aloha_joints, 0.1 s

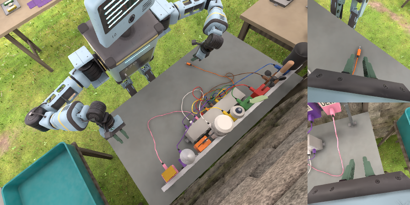R joints 124 78 -86 135 75 -82 57, 446 -330 214, 50 0 -87, 1 -100 1, 26. L joints 100 82 -83 129 111 -94 -108, 268 329 100, -46 -20 -87, -41 91 1, 26. Torso joints 418. Base. Camera 732 -210 972, -40 14 -90, 61 77 -16
[1.741, 1.425, -1.455, 2.254, 1.937, -1.649, -1.892, 0.23, 2.172, 1.363, -1.501, 2.362, 1.313, -1.423, 1.001, 0.23, 0.418, 0.000, 0.000, 0.000]

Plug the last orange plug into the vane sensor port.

[1.663, 1.390, -1.495, 2.260, 1.834, -1.600, -1.958, 0.23, 2.172, 1.364, -1.501, 2.363, 1.314, -1.423, 1.001, 0.23, 0.418, 0.000, 0.000, 0.000]
